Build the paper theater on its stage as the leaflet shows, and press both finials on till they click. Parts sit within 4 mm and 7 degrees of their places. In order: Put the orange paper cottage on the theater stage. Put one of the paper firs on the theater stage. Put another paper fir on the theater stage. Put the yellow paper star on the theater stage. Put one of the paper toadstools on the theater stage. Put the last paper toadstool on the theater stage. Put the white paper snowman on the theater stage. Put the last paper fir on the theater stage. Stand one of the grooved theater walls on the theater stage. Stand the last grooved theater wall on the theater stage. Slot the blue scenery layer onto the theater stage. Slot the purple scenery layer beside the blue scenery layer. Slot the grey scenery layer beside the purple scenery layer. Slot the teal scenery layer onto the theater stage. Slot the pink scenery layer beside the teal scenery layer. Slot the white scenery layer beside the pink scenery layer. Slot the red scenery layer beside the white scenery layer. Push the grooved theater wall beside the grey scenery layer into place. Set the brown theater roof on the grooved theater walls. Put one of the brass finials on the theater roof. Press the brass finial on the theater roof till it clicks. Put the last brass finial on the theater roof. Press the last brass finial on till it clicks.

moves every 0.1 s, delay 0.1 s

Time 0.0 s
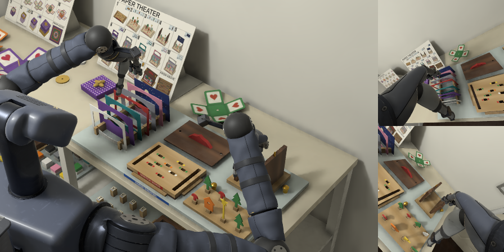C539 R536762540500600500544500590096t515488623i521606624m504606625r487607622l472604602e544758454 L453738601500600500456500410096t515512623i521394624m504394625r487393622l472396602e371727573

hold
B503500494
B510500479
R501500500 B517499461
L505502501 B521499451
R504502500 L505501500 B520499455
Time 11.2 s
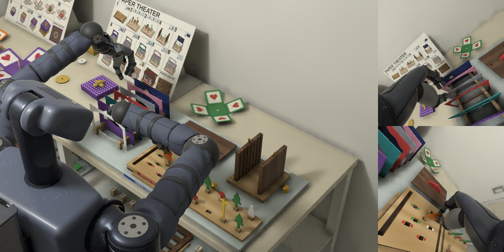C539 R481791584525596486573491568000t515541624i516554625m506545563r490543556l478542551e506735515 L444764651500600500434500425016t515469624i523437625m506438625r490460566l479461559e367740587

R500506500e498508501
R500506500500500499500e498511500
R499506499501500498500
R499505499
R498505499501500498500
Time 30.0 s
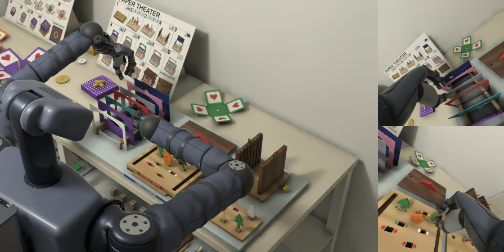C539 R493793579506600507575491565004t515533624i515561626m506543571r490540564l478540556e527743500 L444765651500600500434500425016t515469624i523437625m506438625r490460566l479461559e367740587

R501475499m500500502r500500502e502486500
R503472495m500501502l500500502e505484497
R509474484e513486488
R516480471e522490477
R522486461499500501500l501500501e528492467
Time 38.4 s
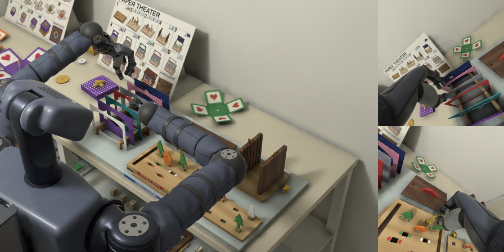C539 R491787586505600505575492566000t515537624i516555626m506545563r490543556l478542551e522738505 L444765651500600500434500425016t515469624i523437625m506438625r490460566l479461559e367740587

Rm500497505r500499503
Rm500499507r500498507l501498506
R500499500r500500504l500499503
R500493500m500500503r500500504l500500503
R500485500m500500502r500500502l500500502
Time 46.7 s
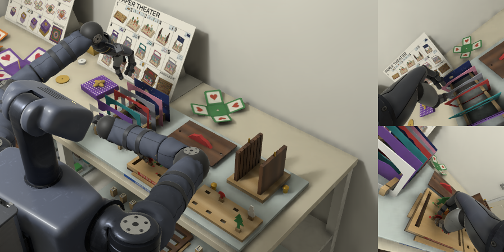C539 R466800586519598498573487568004t514532624i516559626m507544566r490542559l478541553e500746517 L444764651500600500434500425016t515469624i523437625m506438625r490460566l479461559e367740587

R500499499m500500504r500499504l500499503
R501492499r500500504
R502484499m499500502r500500502l500500502
R508476495m499500502r500500502
R516472489501500501500m500500502r500500502
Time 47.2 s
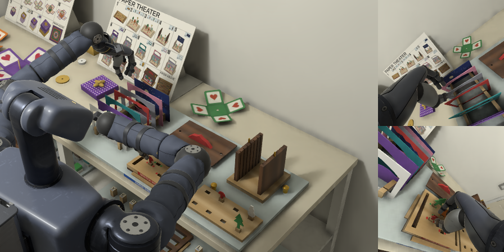C539 R468793585519598499573487568004t515533624i515561626m506543571r490541564l478539557e502743516 L444765651500600500434500425016t515469624i523437625m506438625r490460566l479461559e367740587

R527474481501500502500m500500502r500500502l500500502
R536479475501500503500m500500502r500499501e542490477
R541485471501500503500m500500502r500499501l501500501e545491471
R542489470501501503500e544493467
R542492471501501504500
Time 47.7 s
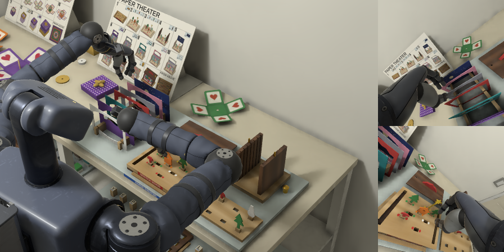C539 R487783572514599501573488567004t515533624i515561626m506543574r490540566l479539559e524738503 L444765651500600500434500425016t515469624i523437625m506438625r490460566l479461559e367741587

R542494471500500504500
R542496470500500503500
R542499470501500503500e531500455
R542504471501500503500e529500451
R540510472501500503500e524503451
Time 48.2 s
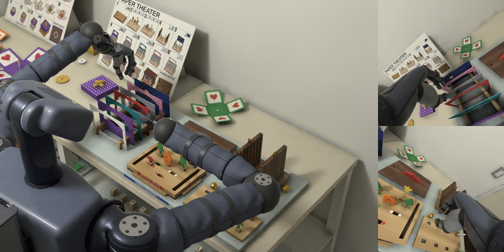C539 R509782556508600503574492567004t515533624i515561626m506543574r490540566l479539559e543738479 L444764651500600500434500425016t515469624i523437625m506438625r490460566l479461559e367740587

R534521476501500503500e517508457
R527529481
R517533489500500501500
R507533495
R501525499
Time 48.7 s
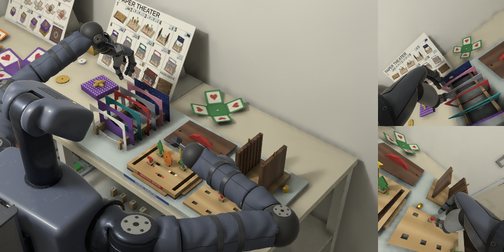C539 R522797547505600504574494567004t515533624i515561626m506543574r490540566l479539559e548745463 L444764651500600500434500425016t515469624i523437625m506438625r490460566l479461559e367740587

R500515500
R500507500
R500504499
R500501500
hold
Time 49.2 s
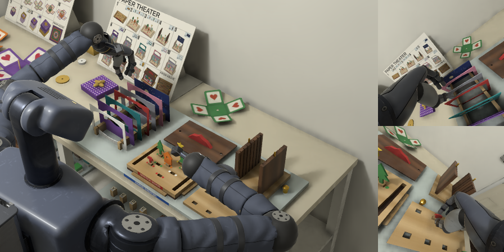C539 R522801547505600504574494567004t515533624i515561626m506543574r490540566l479539559e548747462 L444764651500600500434500425016t515469624i523437625m506438625r490460566l479461559e367740587

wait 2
R501500500500501500500
R502500500501501501500t501504500i501495500
Ri501494500
R500500500500500500500t501504500i501493500
R500500500t500504500i501493499
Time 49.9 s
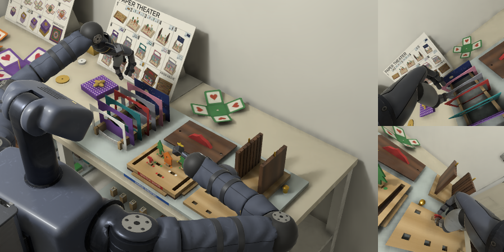C539 R522801548504600505575494566000t515536624i516557626m506543574r490540566l479539559e548748462 L444764651500600500434500425016t515469624i523437625m506438625r490460566l479461559e367740587

Rt500504500
Rt500502500i500498500
Rt500503498i500495498r500500499
Rt500507497i501490496m500500497r500500497l500500498
R500499500t501508497
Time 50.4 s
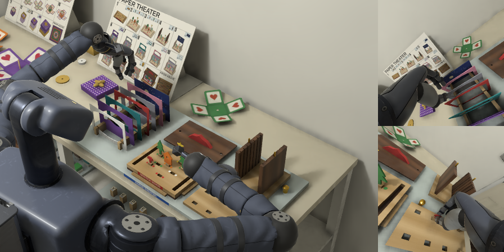C539 R522801548504600505575494566000t515538624i516552626m506543574r490540566l479539559e548748462 L444764651500600500434500425016t515469624i523437625m506438625r490460566l479461559e367740587

R500492500m500500497r500500497l501500497
R499483500i501493498m500500497r500500497
R496470501m500500497r500500497l501500498e502483504
R492461504m500500497r500500497l500500498
R482462510
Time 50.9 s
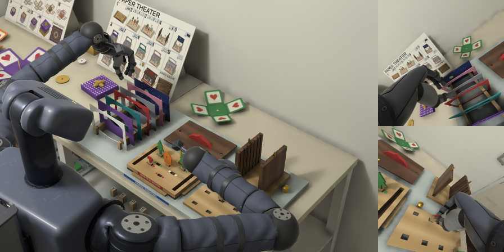C539 R522794548504600505575494566000t515538624i517552626m506544569r490540562l479539556e549744463 L444764651500600500434500425016t515469624i523437625m506438625r490460566l479461559e367740587

R471471515m500500497r500500497l500500498
R462483520
R456492523m500500497r500501498l500501498e479497545
R454498524e475497546
R454500524e472498544
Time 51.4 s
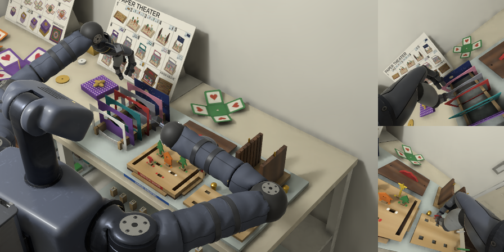C539 R503781558504600505575494566000t515538624i517552626m506544565r490540558l479540552e539738485 L444764651500600500434500425016t515469624i523437625m506438625r490460566l479461559e367740587

R454501524m500501498r499501499l500501499
R455501524
R458506522
R464511518r500501499l500501499
R477519511
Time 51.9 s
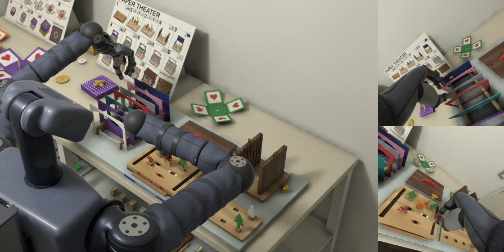C539 R481782569504600504575494566000t515538624i517552626m506545563r490541557l478541551e525740502 L444764651500600500434500425016t515469624i523437625m506438625r490460566l479461559e367740587

R490524505e491510505
R497521501
R500514500
R500508500
R500504500
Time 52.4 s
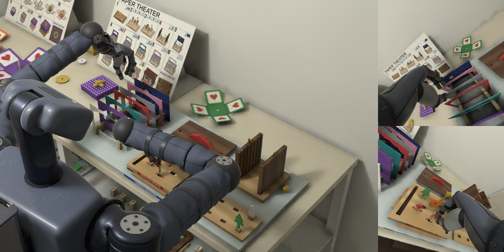C539 R474792573504600504575494566000t515538624i517552626m506545562r490542556l478542551e519745506 L444765651500600500434500425016t515469624i523437625m506438625r490460566l479461559e367740587

R500502500
hold
hold
hold
R501501500
R502502500502499499500
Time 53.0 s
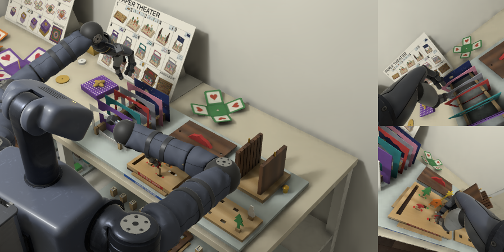C539 R474793573504600505575494566000t515538624i517552626m506545562r490542556l478542551e519746506 L444765651500600500434500425016t515469624i523437625m506438625r490460566l479461559e367740587

R503504500
R502505500501500499500
R501505500
R500505500
R500506500
